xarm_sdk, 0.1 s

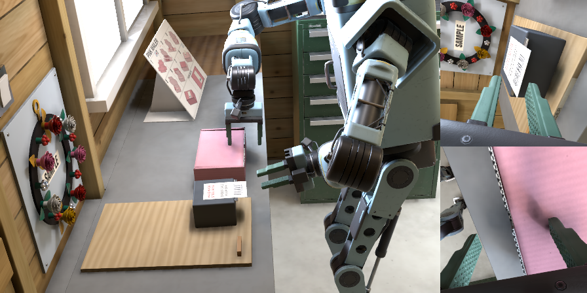R 357 -10 81, 4 0 -100, 100 -2 4, 80. L 303 266 114, 97 3 -25, -25 -2 -97, 30. Base. Camera 297 1536 920, 8 -87 -48, -100 -4 -8
right.set_servo_cartesian([356.5, -10.3, 81.0, 177.9, 0.2, 89.0])
right.set_gripper_position(621)
left.set_servo_cartesian([303.1, 266.3, 114.2, -104.4, -0.6, -88.3])
left.set_gripper_position(232)
base.move(0.0, 0.0, 0.0)

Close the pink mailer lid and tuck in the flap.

right.set_servo_cartesian([359.1, -12.9, 92.0, 178.4, 0.3, 89.0])
right.set_gripper_position(312)
left.set_servo_cartesian([303.1, 266.3, 113.9, -104.4, -0.6, -88.3])
base.move(0.0, 0.2, 0.0)
